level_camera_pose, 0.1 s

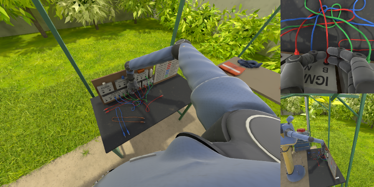R -81 821 736, 5 100 8, -86 8 -51, 1, tips 0 -13 159, 15 9 160, -15 12 161. Base. Head -23 49. Camera 910, 0 76 65, 100 0 0
R480705434505600508414508449001t500500500i500500500m500500500 B500500500 E500500

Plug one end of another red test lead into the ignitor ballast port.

R478704436504600508414508449000t500520485i500483489m500481488
